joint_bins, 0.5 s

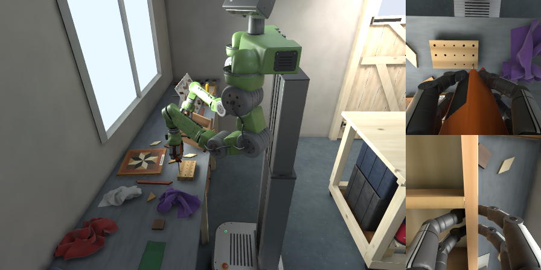R joints 47 -17 64 55 50 -104 -15, 458 -493 959, 41 1 -91, 91 3 41, 7, tips 18 -11 145, 18 11 146, -18 11 146, -18 -12 145. L joints -34 -21 71 58 55 -141 -1, 402 -26 986, -2 0 -100, 0 100 0, 15, tips 20 15 144, 18 -17 145, -18 -19 145, -18 18 145. Torso joints 824. Base. Camera 120 989 1729, 12 -85 -51, -99 -11 -5

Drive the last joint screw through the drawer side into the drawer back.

128 128 128 128 128 128 128 0 128 128 128 128 128 128 128 128 128 128 128 128 128 128 128 128 128 128 128 2 128 128 128 128 128 128 128 128 128 128 128 128 128 128 128 128
